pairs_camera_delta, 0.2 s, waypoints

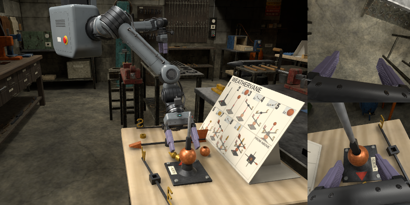R 106 151 836, 18 86 -47, -97 7 -24, 80. L 72 -386 1840, 6 96 27, 28 24 -93, 94. Base. Camera 480, 1 -95 -30

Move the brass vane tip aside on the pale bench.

R: position x=-9 y=-16 z=+15 rotation rx=+2.5 ry=-5.1 rz=-0.5 | L: position x=+0 y=+0 z=+0 | base forward=+0 left=+0 turn_left=+0.0
